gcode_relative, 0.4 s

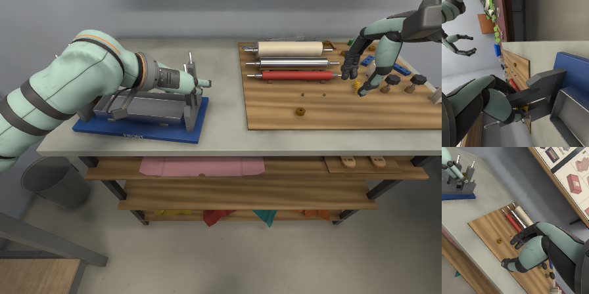R 524 -220 202, 0 0 -100, 99 11 0, 31, tips 13 18 105, 18 61 106, 3 61 105. L 635 73 106, 75 -11 -66, 13 99 -2, 27, tips 11 -24 104, 18 -56 105, 2 -73 105. Base. Head 0 34. Camera 238 0 394, 62 0 -79, 0 -100 0

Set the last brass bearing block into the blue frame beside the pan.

T1 G91 G1 X0.0 Y0.0 Z0.0 A0.0 B0.0 C0.0 S31.1
T2 G91 G1 X0.0 Y1.0 Z-35.5 A0.0 B0.0 C0.0 S12.6
